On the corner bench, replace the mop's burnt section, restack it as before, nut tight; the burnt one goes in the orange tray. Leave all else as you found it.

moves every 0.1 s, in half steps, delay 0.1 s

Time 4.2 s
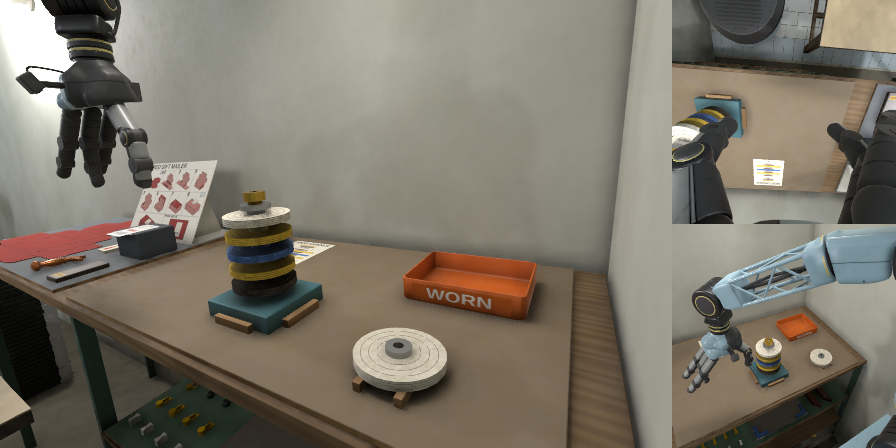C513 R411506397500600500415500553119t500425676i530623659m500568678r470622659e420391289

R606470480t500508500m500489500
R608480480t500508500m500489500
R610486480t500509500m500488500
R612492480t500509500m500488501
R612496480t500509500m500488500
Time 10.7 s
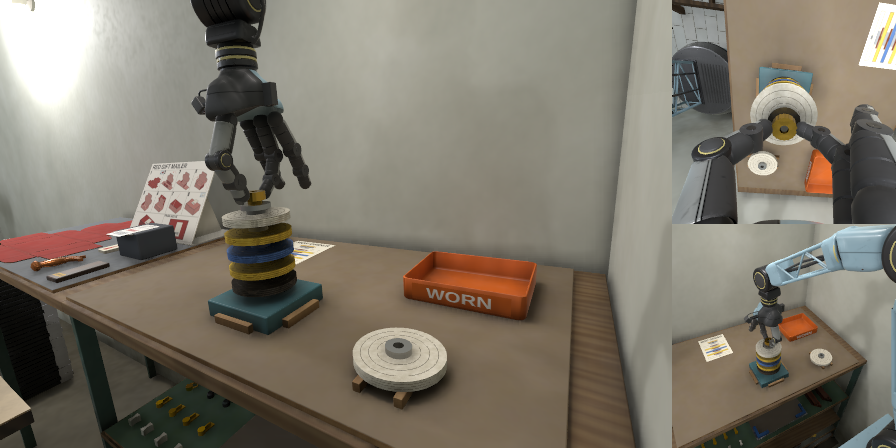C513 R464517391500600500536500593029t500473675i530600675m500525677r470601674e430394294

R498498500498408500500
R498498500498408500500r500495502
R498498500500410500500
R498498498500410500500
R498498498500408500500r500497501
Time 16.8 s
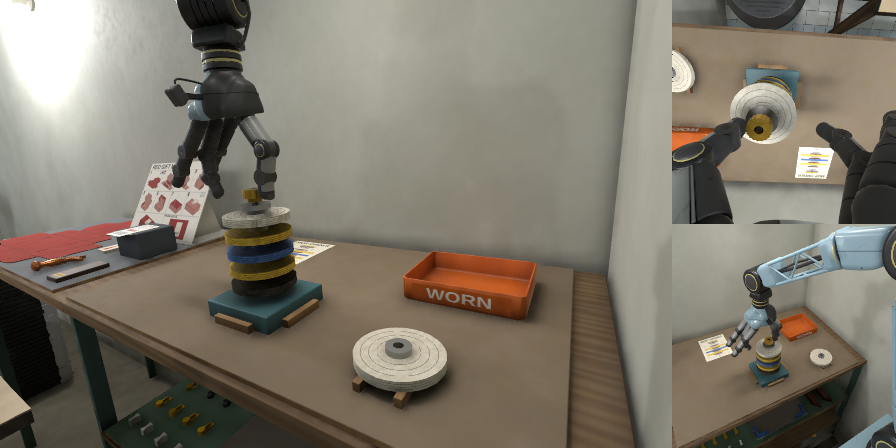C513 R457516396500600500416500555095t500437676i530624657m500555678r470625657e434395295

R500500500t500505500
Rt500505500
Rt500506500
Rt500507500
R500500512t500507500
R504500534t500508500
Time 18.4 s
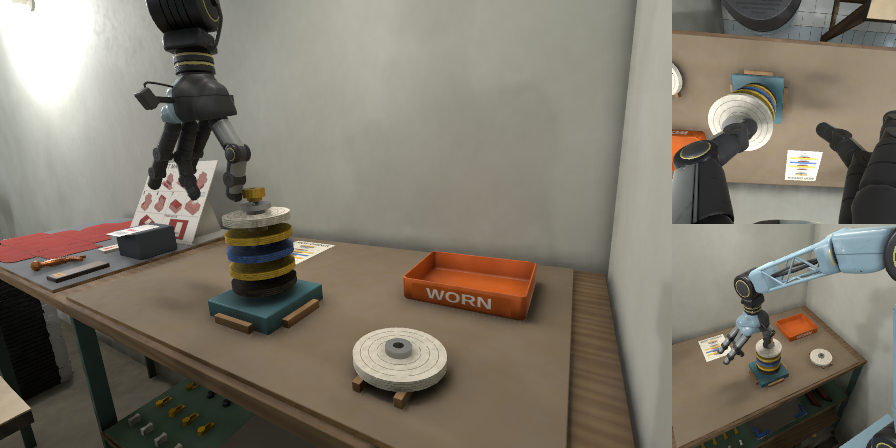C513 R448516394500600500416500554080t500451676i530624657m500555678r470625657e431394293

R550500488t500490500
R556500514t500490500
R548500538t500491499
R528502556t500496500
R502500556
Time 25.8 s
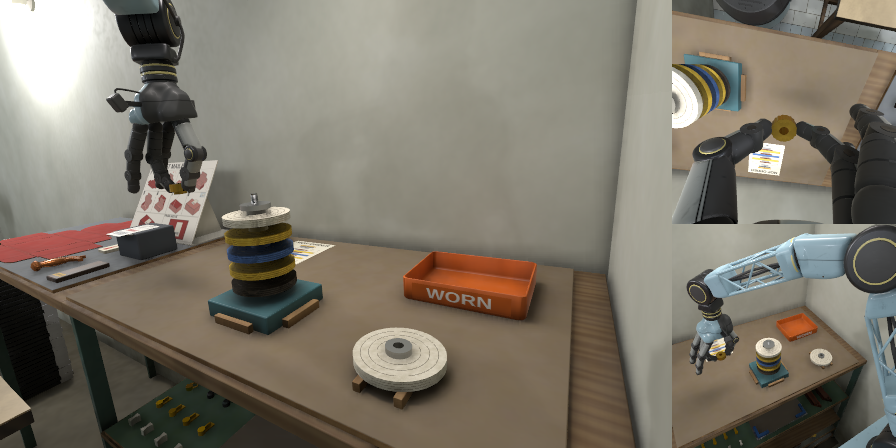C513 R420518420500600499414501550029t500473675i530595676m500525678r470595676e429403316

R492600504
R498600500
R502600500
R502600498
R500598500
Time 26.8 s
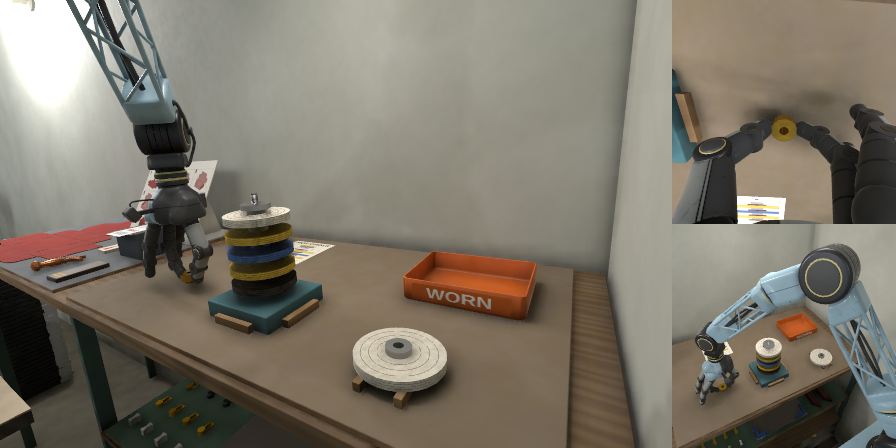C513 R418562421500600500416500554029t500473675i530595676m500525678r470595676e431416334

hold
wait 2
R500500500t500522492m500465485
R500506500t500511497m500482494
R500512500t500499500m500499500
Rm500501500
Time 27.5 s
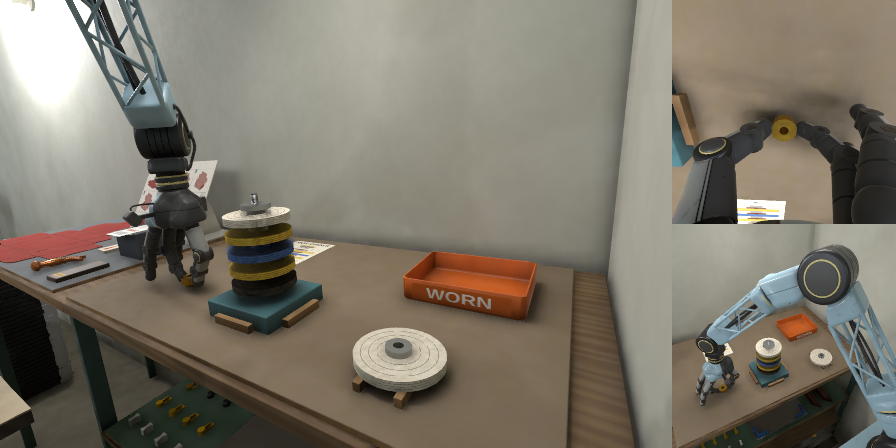C513 R418563421500600500416500554030t500472676i530595676m500526678r470595676e431417335

R500502498
Rt500500499
Rt500499500m500501500
Rt500495500i500504498m500505500r500504498
R500498500t500490500i500515492m500510500r500516491
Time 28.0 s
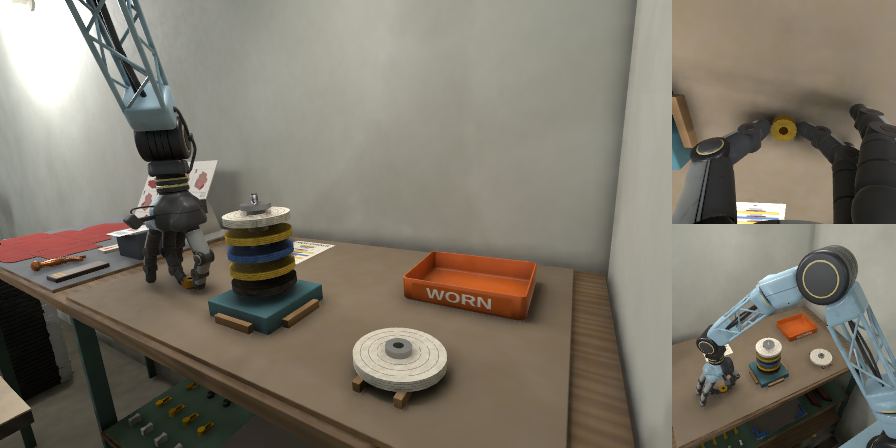C513 R418563421500600500416500554036t500469676i530595676m500528678r470595676e431417335

R500484500t500487500i500520489m500512500r500520488
R500464500t500488500i500520488m500512500r500520487
R500430500t500489500i500515489m500511500r500515489
R500404500t500489500i500510492m500511500r500510492
R500384500t500488500i500507494m500512500r500506495
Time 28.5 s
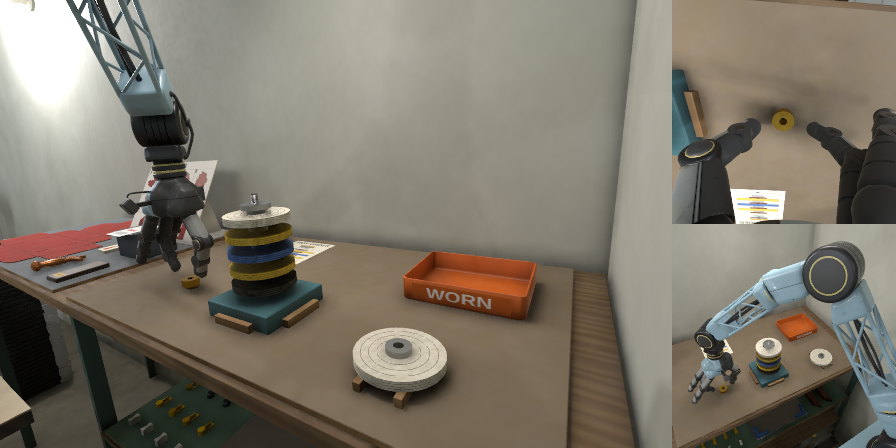C513 R418551421500600500416500554068t500453676i530620661m500545678r470621660e430412329

R502380498t500487500m500512500r500504497
R502378498t500487500m500512500
R506380496t500487500i500501499m500512500
R522384486t500487500m500512500
R542396474t500487500m500512500
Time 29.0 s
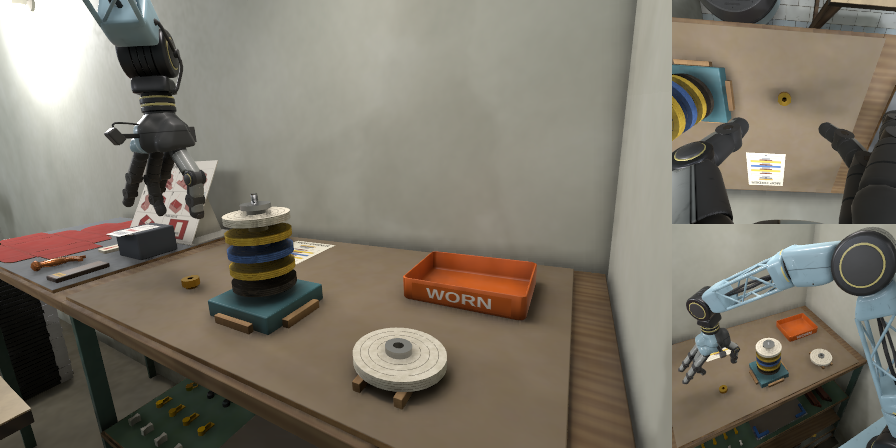C513 R419521420500600501416500554104t500436676i530624657m500563679r470625657e428402314

R568422456t500487500m500511500
R588450444t500488500m500511500
R600478436m500509500
R604492434t500493499
R604500432m500503499
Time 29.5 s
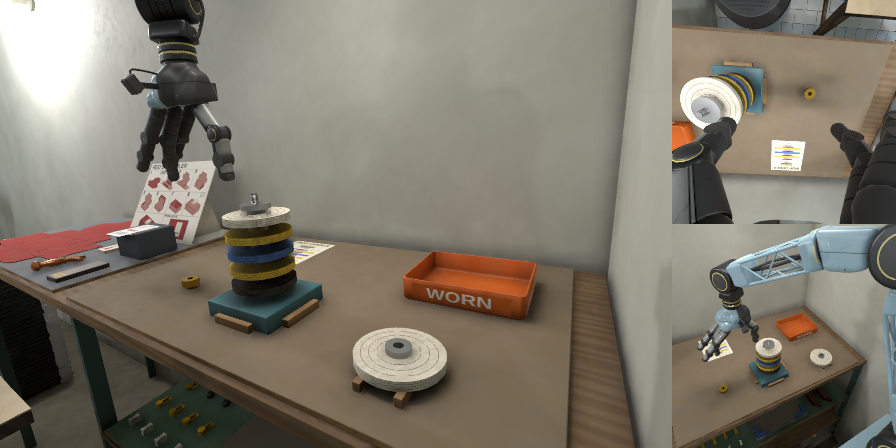C513 R441509406500600501416500554134t500421676i530624657m500578679r470625657e431396299

R602502434
R598514438
R586526444t500499500
R556536464
R528534482
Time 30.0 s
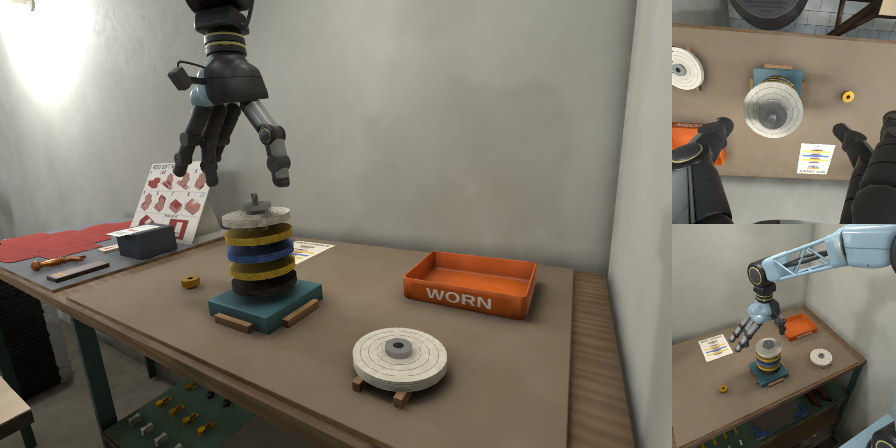C513 R463513392500600501416499554137t500418675i530624657m500579678r470625657e434394291

R506522496
R500508500
hold
R500500500
hold
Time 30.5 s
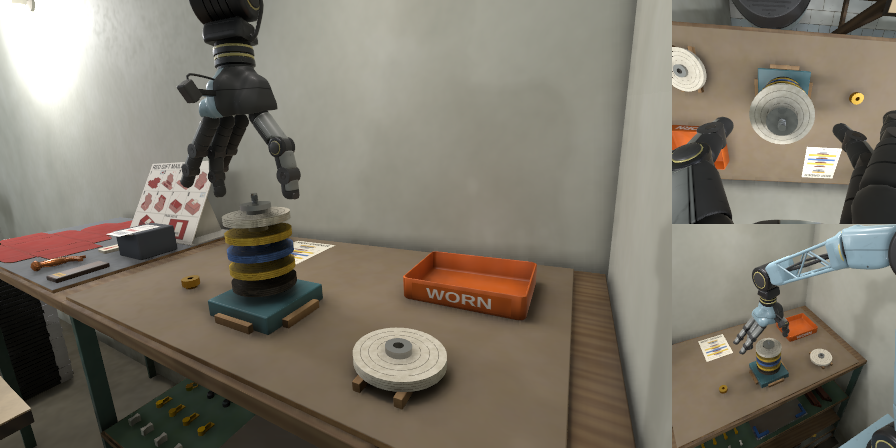C513 R464516391500600500416500554138t500418676i530624657m500579678r470625657e434394292

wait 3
Rt500499501i500496504m500502501r500495504
Rt500495501i500485512m500505501r500486511
Rt500496502i500473518m500509501r500475517
Rt500494501i500472517m500508500r500472517
Rt500495500m500506499r500479511
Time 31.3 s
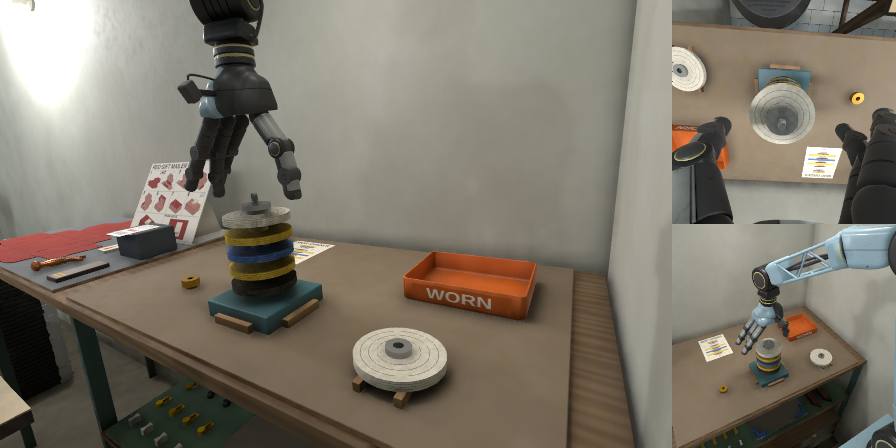C513 R464516391500600500416500554150t500413677i530606671m500587679r470607670e435394292

Rt500494499i500489505r500488506
Rt500496499i500495502m500501500r500495502
hold
R500502500t500501500i500497500m500498500r500497500
R500512500t500506500i500494500m500494500r500495500
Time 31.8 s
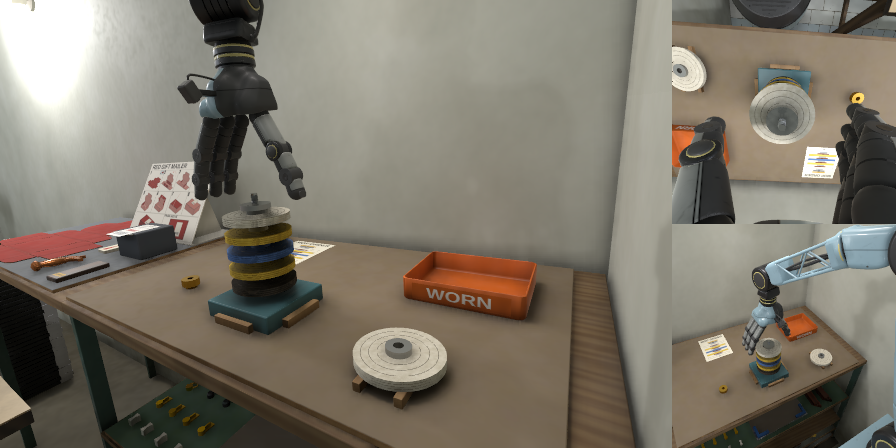C513 R464516391500600500416500554152t500407676i530590678m500590678r470590679e435394292

R500524498t500509500i500492500m500491500r500492500
R500536498t500510500i500490500m500490500r500490500
R500542500t500510500i500490500m500490500r500490500
R500536500t500509499i500489499m500489499r500490499
R500526500t500507499i500489499m500489499r500490499
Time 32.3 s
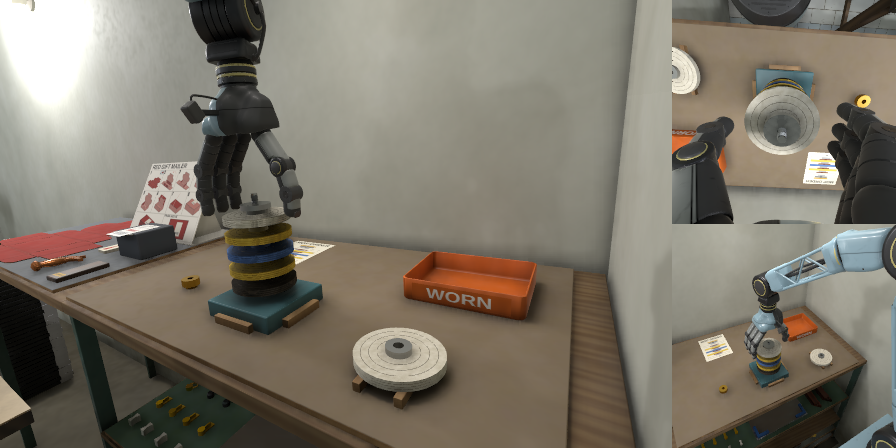C513 R464524391500600500416500554130t500421677i530575678m500575678r470575679e437396295

Rt500506499i500489499m500489499r500490499
Rt500506500i500490500m500490500r500490500
Rt500507500i500494500r500489500
R500500500t500508500i500494501m500493501r500494500
Rt500509500i500494500m500494500r500495500
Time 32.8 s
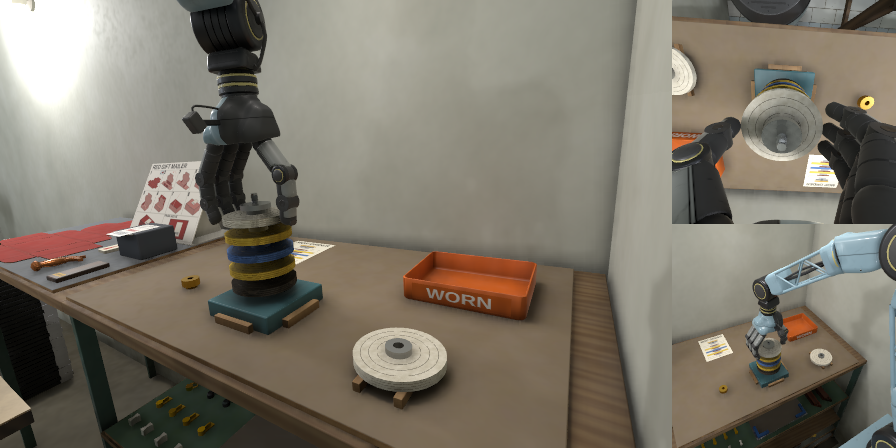C513 R464526391500600500416500554108t500430676i530562678m500562678r470560678e437396296

Rt500505500i500499500m500499500r500499500
Rt500506501i500496500m500494500r500495500
Rt500516501i500492500m500488500r500491500
Rt500524500i500488500m500484500r500487500
R500498500m500484500
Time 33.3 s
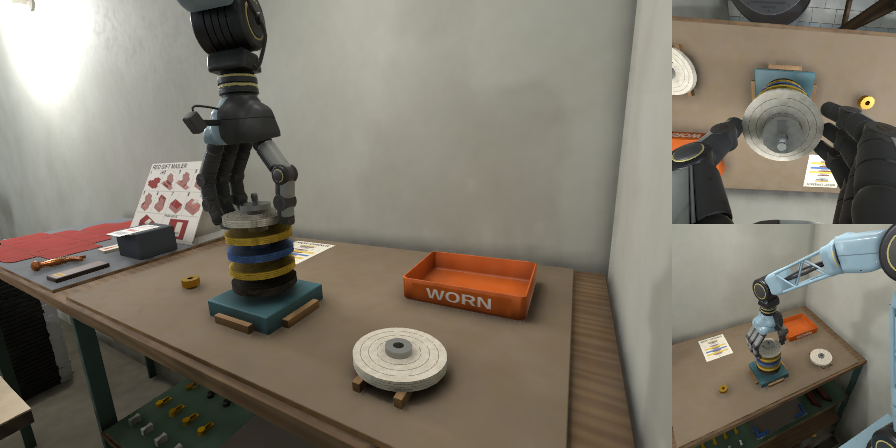C513 R464526391500600500416500554104t500434676i530554678m500562678r470555678e437396296

R500484500t500527498i500488499m500478499r500485499
R500464500t500524499i500489499m500479499r500487499
R500436500t500521500i500491500m500482500r500489500
R498416502t500517500i500494500m500485500r500491500
R488414508t500513500i500496500m500487500r500493500
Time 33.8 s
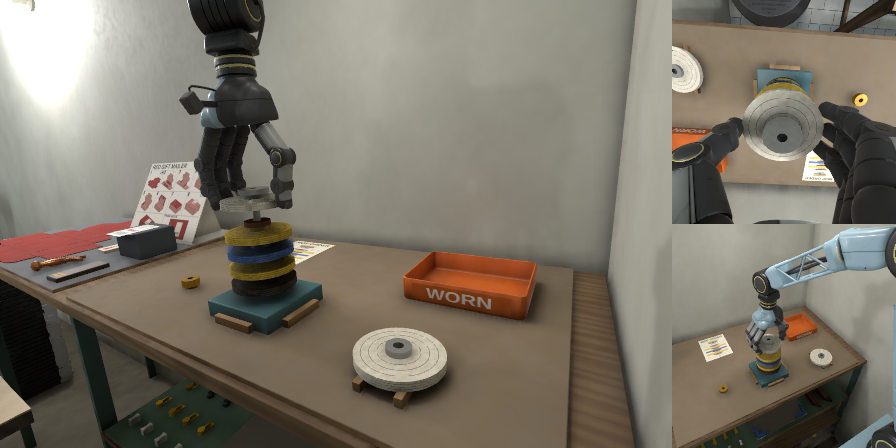C513 R463513391500600500416500554104t500434676i530553678m500561678r470554678e434394291

R472428518t500511501i500498500m500489501r500495500
R444458536t500510501r500496500
R420484554t500509501i500499500m500490500
R402500564t500508501r500497500
R396500568t500509501m500489500
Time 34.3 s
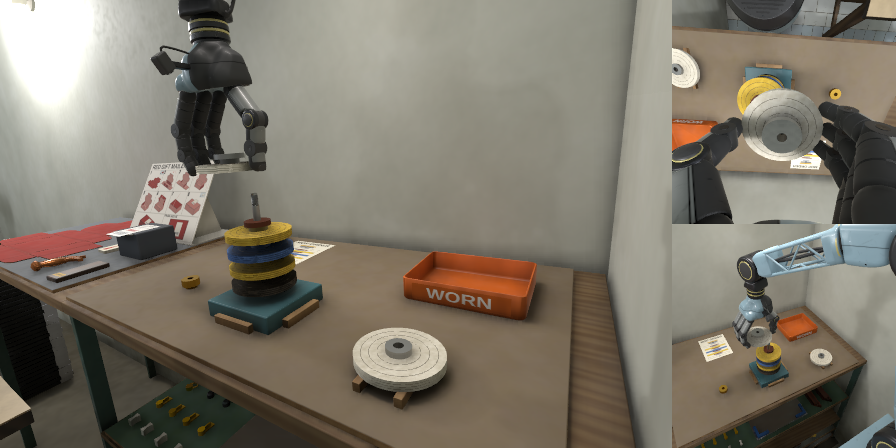C513 R449505401500600500416500554105t500432676i530554678m500561678r470554678e431394294

R396500566
R398504566
R404522562500500502500
R412542558
R434570544
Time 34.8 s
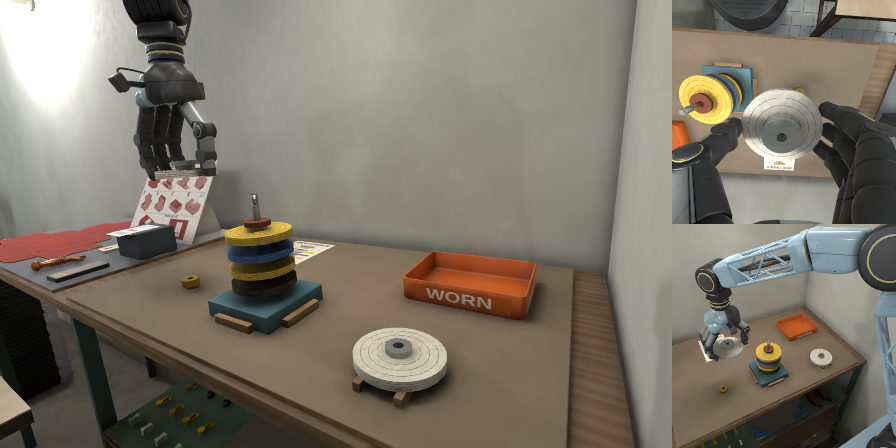C513 R424510417500600499416501554105t500432676i530554678m500560678r470554678e429400309

R456590528
R480604514
R494608504
R500608500
R502608498
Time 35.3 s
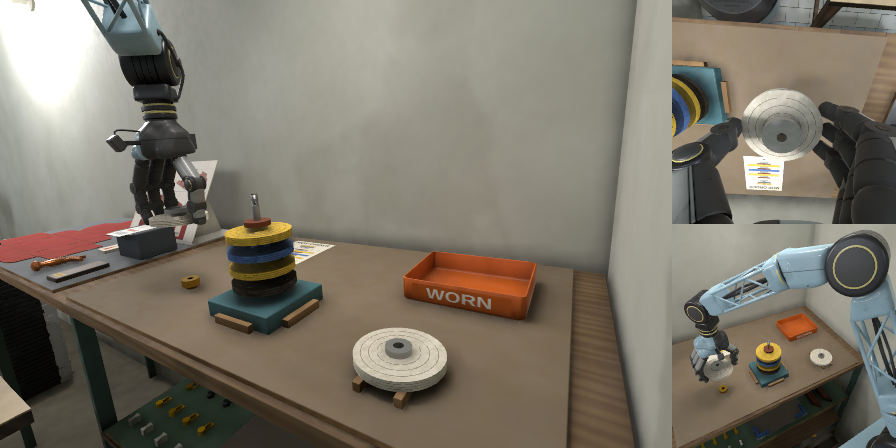C513 R417538421500600499416500554105t500432676i530554678m500560678r470554678e430407322

R502606498
R502602498
R502576500
R500550498
R500522500
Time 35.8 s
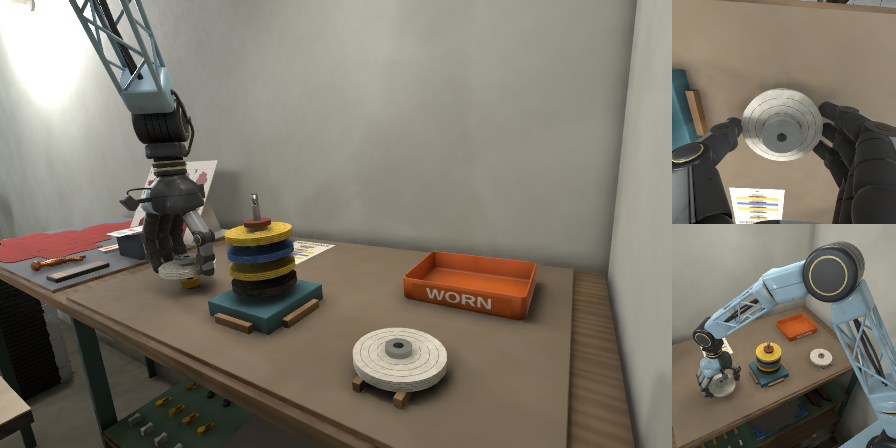C513 R417557421500600499416500554105t500432676i530554678m500560678r470554678e431415332

hold
hold
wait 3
R500508498t500507501i500499500m500492500
R500514498t500502500i500499500m500497500r500499500
R500512498t500499500i500501500m500501500r500501500
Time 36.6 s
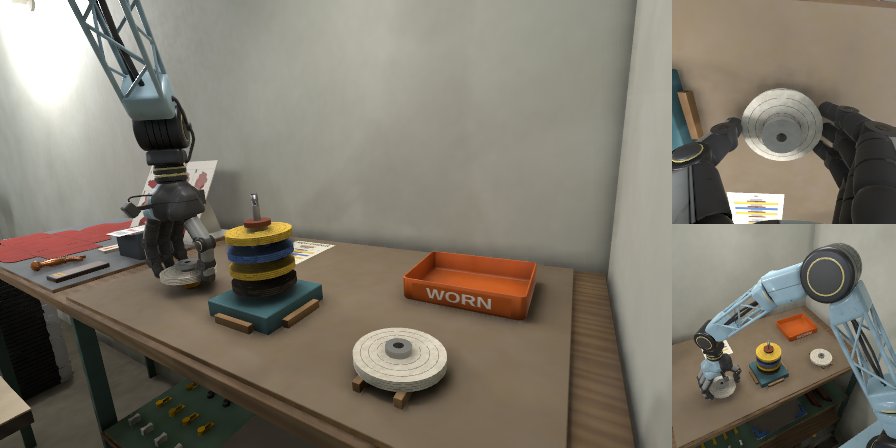C513 R417559421500600500416500554105t500432676i530554678m500560678r470554678e432416334

hold
Rt500499500i500502500m500501500r500502500
Rt500499500i500502500m500501500
R500486500t500497500i500504500m500503500r500503500
R500468500t500495500i500509500m500507500r500509500
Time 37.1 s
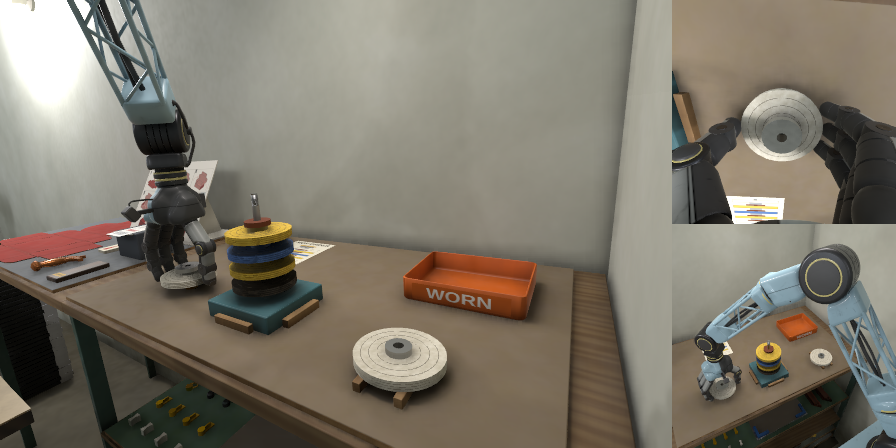C513 R417559421500600500416500554111t500429676i530557678m500564678r470557678e431416333

R500436500t500494500i500513500m500509500r500513500
R500412498t500492500i500515500m500511500r500515500
R500392500t500492500i500514500m500511500r500514500
R502386498t500492500i500512500m500510500r500512500
R502384498t500494500m500506500
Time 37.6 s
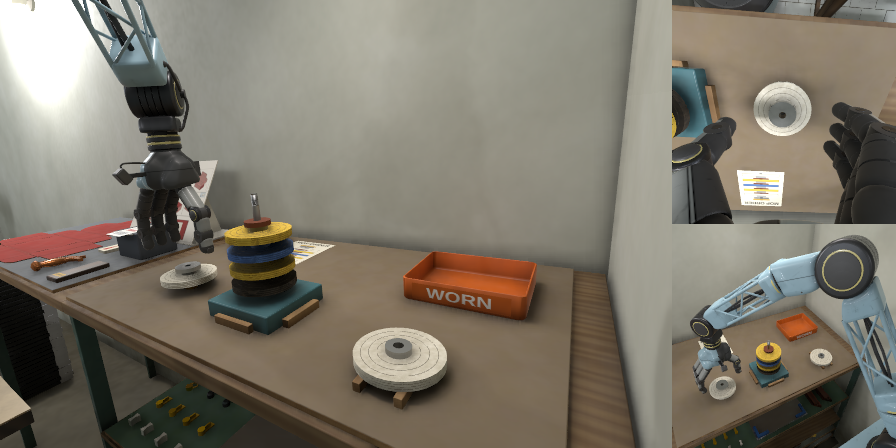C513 R417538421500600500416500554135t500420676i530576678m500578678r470576679e430408323

R506386496t500497500m500502500
R520392486t500501500m500499500
R540402476
R564424458t500501500
R582450448
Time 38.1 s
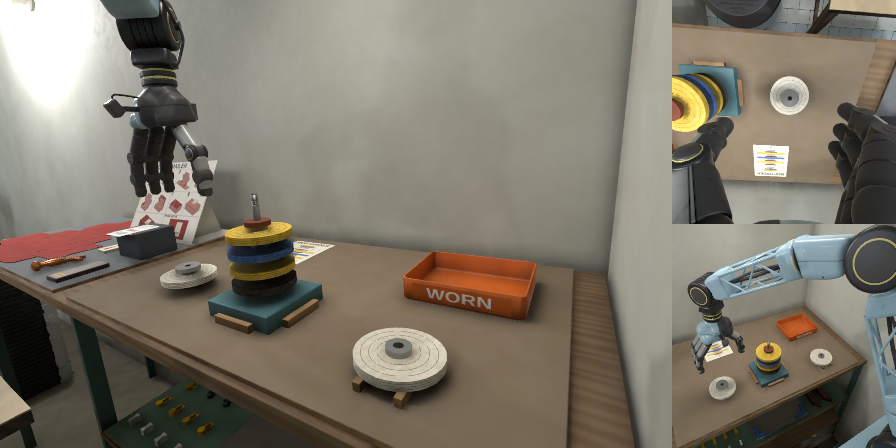C513 R427511415500600500416500554137t500419676i530579678m500579678r470579679e429400308

R594476440
R596492438
R598498436
R598502438
R594510438
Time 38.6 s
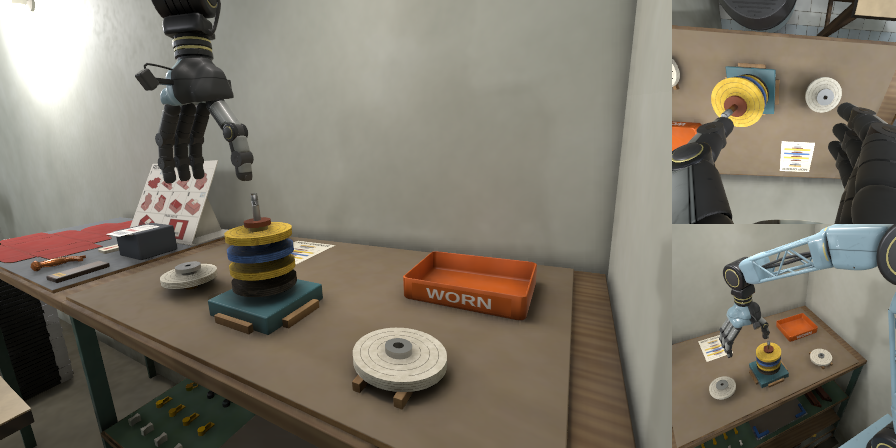C513 R449509401499600500416499554137t500418676i530579678m500579678r470579679e432395295

R588522444
R568546456
R544564472
R520562488
R506544496
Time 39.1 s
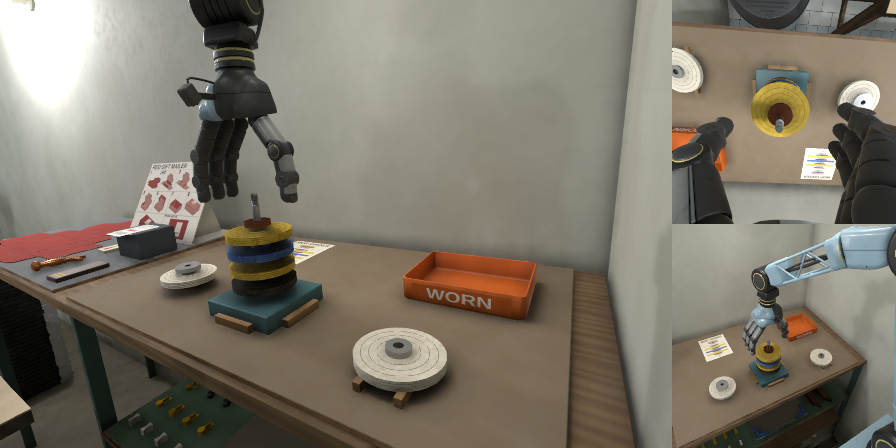C513 R464521391499600500416499554137t500418676i530579678m500579678r470579679e436395294

R500522498
hold
hold
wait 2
R500512500t500504500i500497500m500497500r500498500
R500524500t500507500i500494500m500493500r500494500
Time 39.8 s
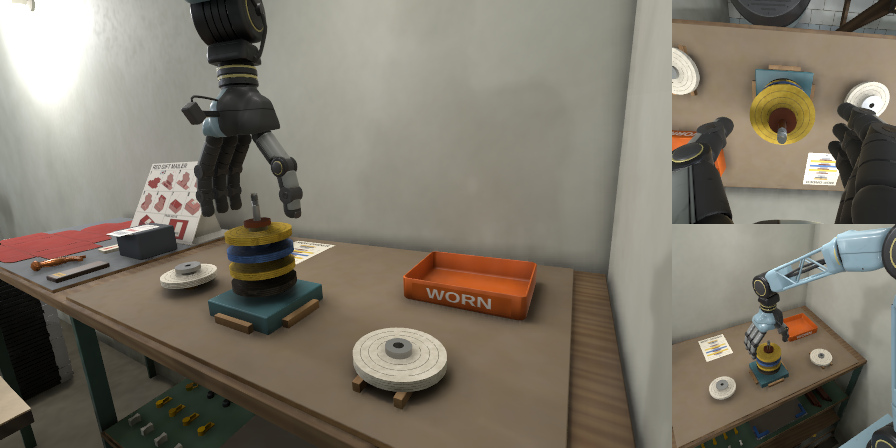C513 R464524391500600500416500554136t500419676i530579678m500579678r470579679e437396295

R500538500t500510500i500491500m500490500r500491500
R500544500t500510500i500490500m500489500r500489500
R500538500t500508500i500489500m500489500r500489500
R500524500t500506500i500489500m500489500r500489500
R500510500t500506500i500490500m500495500r500490500
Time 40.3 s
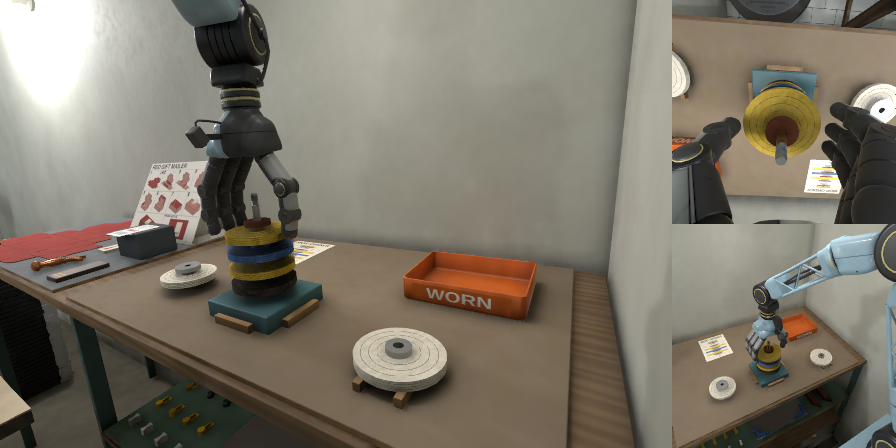C513 R464532391500600500416500554111t500430676i530565678m500565678r470565678e440398299

Rt500494500i500496500m500495500r500496500
Ri500496500m500501500r500496500
Rt500507501i500497500m500495500
Rt500521501i500492500m500490500r500492500
R500496500t500533499i500486499m500482499r500486499
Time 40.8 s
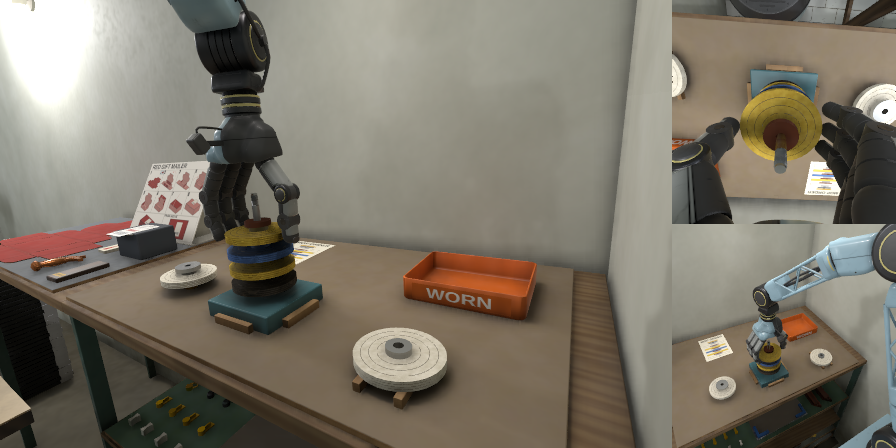C513 R464533391500600500416500554107t500430676i530557678m500561678r470558678e440398299

R500486500t500527499m500482500
R500468500t500528498i500487499m500477499r500487499
R500442500t500525498i500489499m500478499r500488499
R500422500t500522500i500491500m500483500r500490500
R500410500t500517500i500493500m500485500r500493500
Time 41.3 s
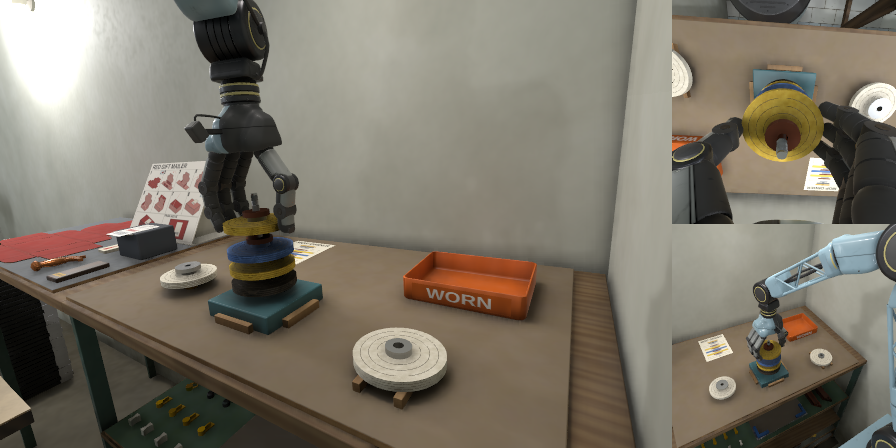C513 R464523391500600500416500554103t500434676i530553678m500561678r470554678e437395294

R498410502t500514501i500495500m500488500r500495500
R488422508t500511501i500496500m500489501r500496500
R472440518t500509501i500497500
R444466536i500498500m500490501r500497500
R422486552t500509501m500488500
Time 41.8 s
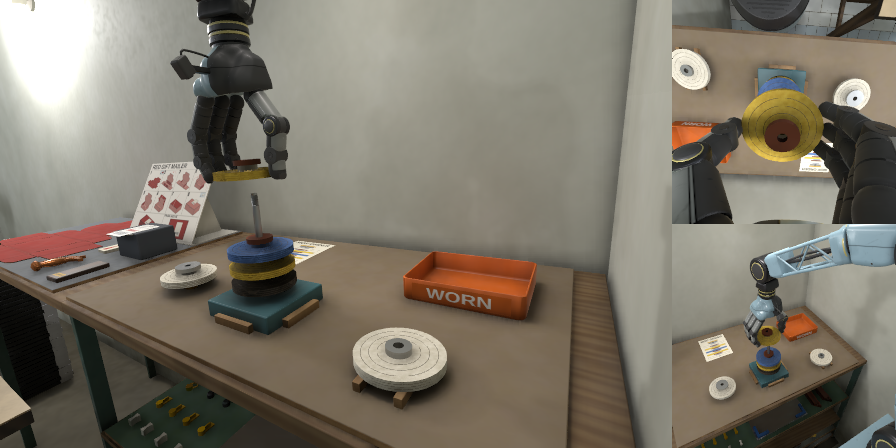C513 R460506394500600500416500554105t500433676i530554678m500561678r470554678e432393290

R408498560
R406500562t500510501
R406500562
R406504562
R408514560
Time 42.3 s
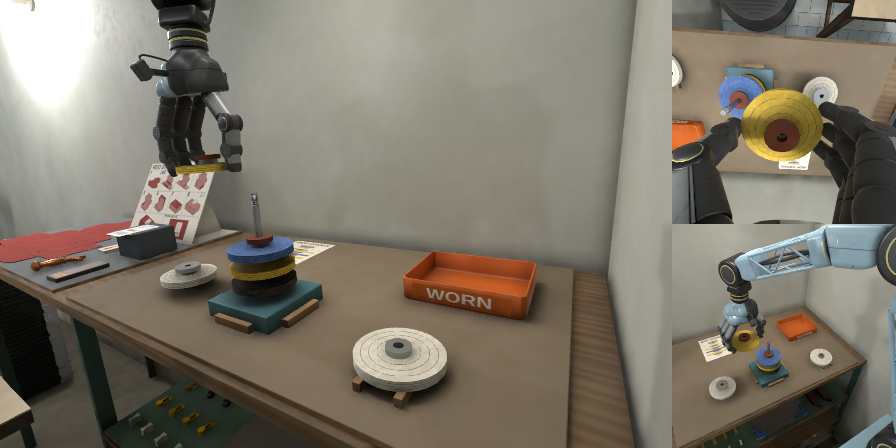C513 R435506410500600499416500554105t500432676i530554678m500561678r470554678e430397302

R412530556
R428554546
R446574536
R470588520
R484596510
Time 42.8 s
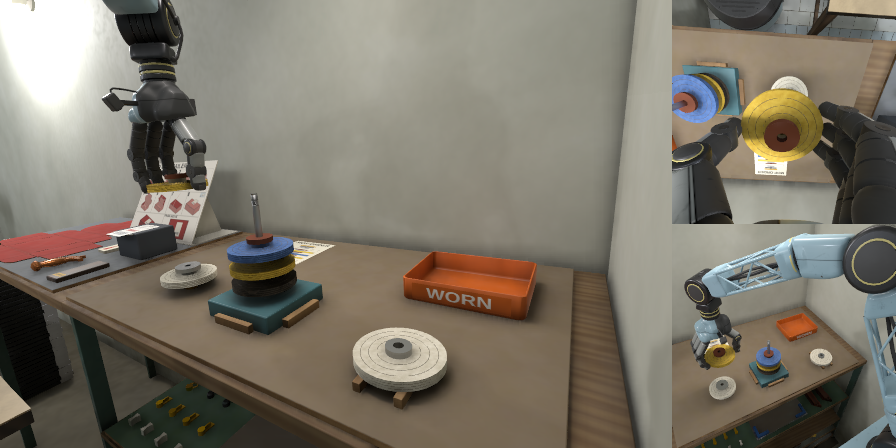C513 R418520421500600499416501554105t500432676i530554678m500561678r470554678e429403316

R496600502
R500600500
R502598498
R502590500
R500570500
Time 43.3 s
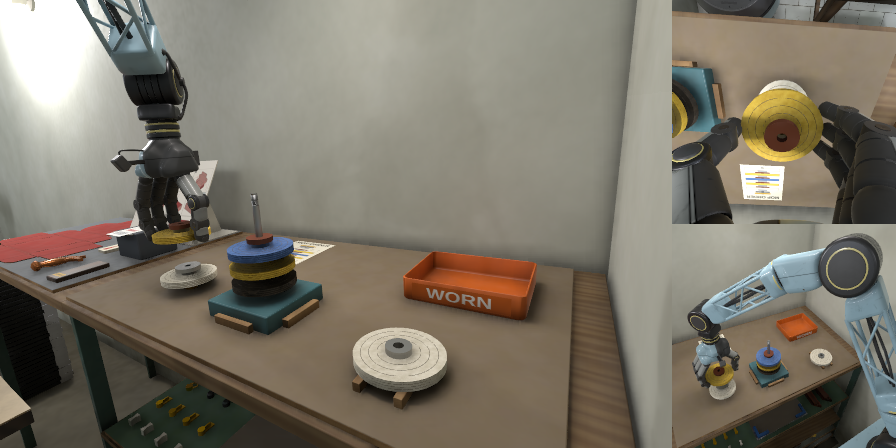C513 R417543421500600499416500554105t500432676i530554678m500561678r470554678e431410327

R500544500
R500520498
hold
hold
hold
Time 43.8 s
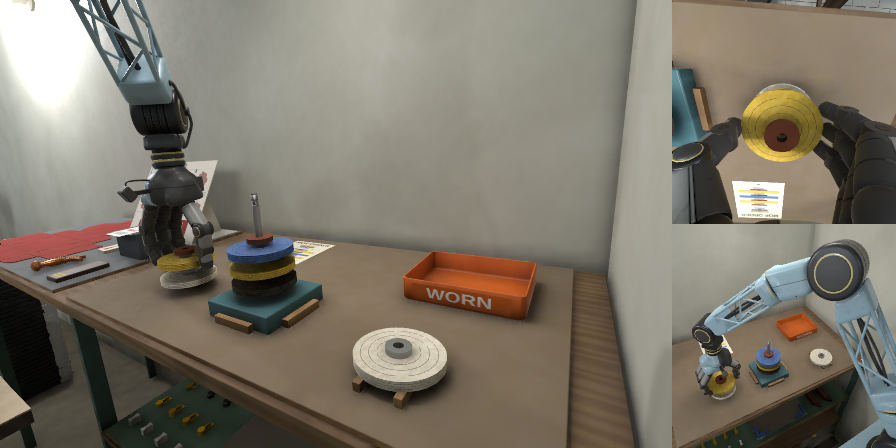C513 R417551421500600500416500554105t500432676i530554678m500561678r470554678e432413329

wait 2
R500508498t500508501m500491500r500498500
R500516498t500503500i500499500m500497500r500499500
R500514498t500499500i500501500m500501500r500501500
hold
R500500500t500499500i500502500m500501500r500501500
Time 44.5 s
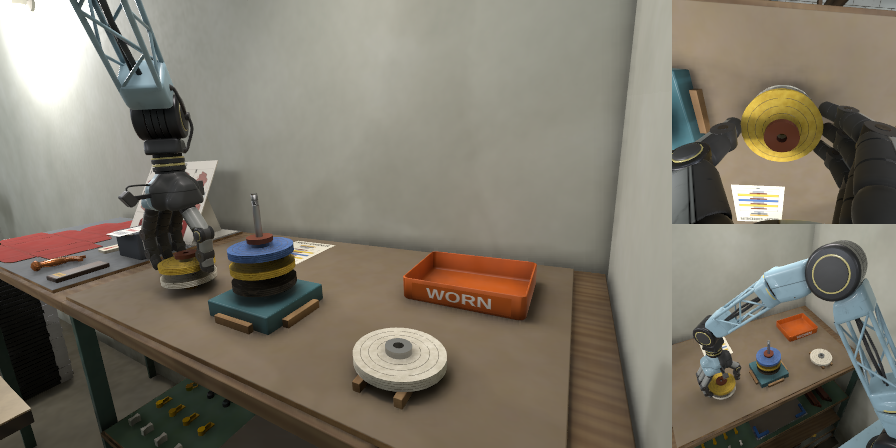C513 R417553421500600500416500554108t500431676i530554678m500562678r470555678e432413330

R500498500t500499500m500501500r500502500
R500486500t500497500i500504500m500503500r500504500
R500466500t500495500i500509500m500506500r500509500
R500436500t500494500i500514500m500509500r500513500
R500410500t500492500i500515500m500511500r500514500
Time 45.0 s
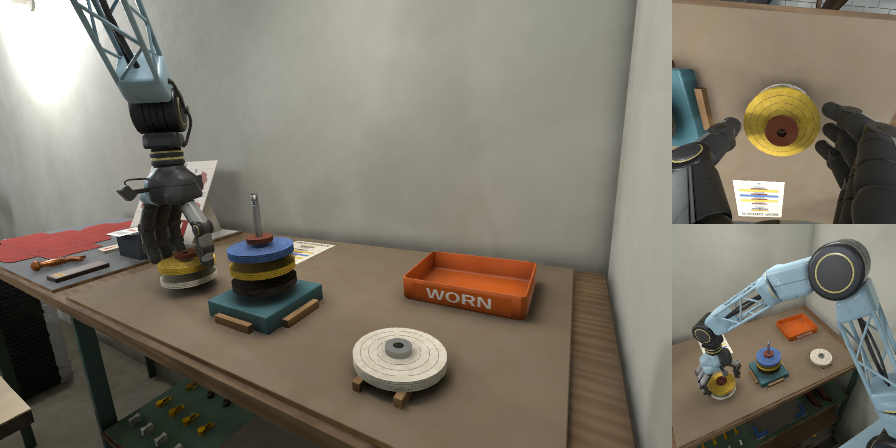C513 R417545421500600500416500554120t500426676i530565678m500569678r470565679e431411327

R500390500t500492500i500514500m500511500r500513500
R502384498t500492500i500511500m500511500r500512500
R512386492t500494500m500506500
R524392484t500497500m500502500
R548408470t500501500m500499500
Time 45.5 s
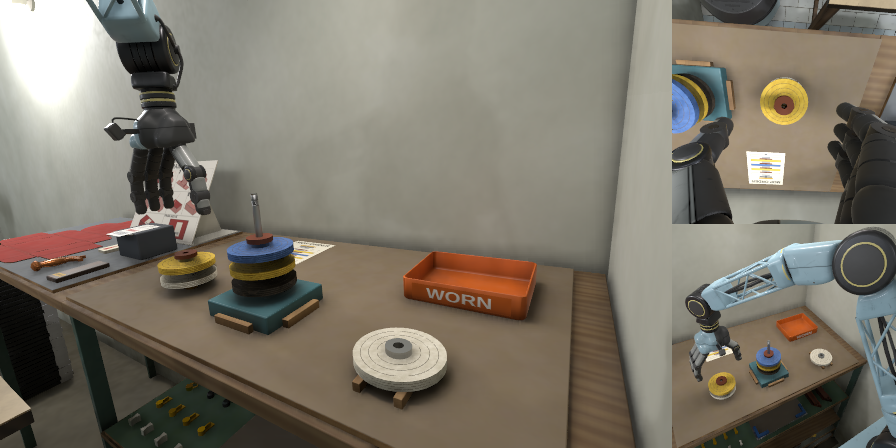C513 R421517419500600500416500554140t500417676i530579679m500581678r470579679e429402314

R568428456t500501500
R586458444m500499500
R594480438
R598496436
R600500436
